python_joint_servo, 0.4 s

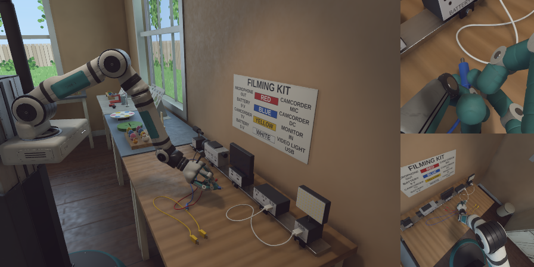R joints -1 57 105 30 -44 136, 743 -72 84, 80 -33 -50, -60 -36 -72, 20, tips 0 23 111, 26 -8 108, 6 4 144, 16 -18 82, -16 0 148. Torso joints 738. Base. Camera 625 -966 649, 6 94 -34, 100 -7 -2
arm.servo_j([-0.021, 0.999, 1.826, 0.527, -0.767, 2.367])
arm.gripper.move(0.020)
arm.move_thumb(0.000, 0.023, 0.111)
arm.move_index(0.026, -0.008, 0.108)
arm.move_middle(0.006, 0.004, 0.144)
arm.move_ring(0.016, -0.018, 0.082)
arm.move_little(-0.016, 0.000, 0.148)
torso.move(0.738)
base.move(0.000, 0.000, 0.000)

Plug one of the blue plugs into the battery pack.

arm.servo_j([0.116, 1.006, 1.726, -0.139, -0.571, 2.610])
arm.gripper.move(0.019)
arm.move_thumb(0.000, 0.028, 0.100)
arm.move_middle(0.003, -0.002, 0.140)
arm.move_ring(0.013, -0.017, 0.093)
arm.move_little(-0.007, 0.002, 0.144)
